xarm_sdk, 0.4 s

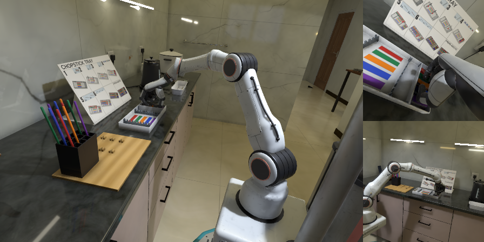R 708 -335 865, 5 0 -100, 99 13 5, 9, tips 25 44 155, 25 88 157, 9 62 105, -14 57 94, -30 56 84. Base. Camera 162 647 1309, 31 -85 -42, -92 -37 9
arm.set_servo_cartesian([708.1, -335.5, 865.5, 177.2, 0.3, 97.7])
arm.set_gripper_position(57)
arm.move_thumb(24.6, 44.1, 154.9)
arm.move_index(25.5, 87.7, 156.9)
arm.move_middle(8.7, 61.5, 105.1)
arm.move_ring(-14.0, 57.1, 94.0)
arm.move_little(-30.3, 55.6, 84.2)
base.move(0.0, 0.0, 0.0)

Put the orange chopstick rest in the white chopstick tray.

arm.set_servo_cartesian([708.4, -335.1, 867.2, 177.2, 0.3, 97.7])
arm.set_gripper_position(59)
arm.move_thumb(25.1, 44.3, 155.3)
arm.move_index(25.5, 88.0, 156.8)
arm.move_middle(8.6, 61.7, 105.4)
arm.move_ring(-14.1, 57.2, 94.3)
arm.move_little(-29.9, 55.6, 84.2)
base.move(0.1, 0.0, 0.0)
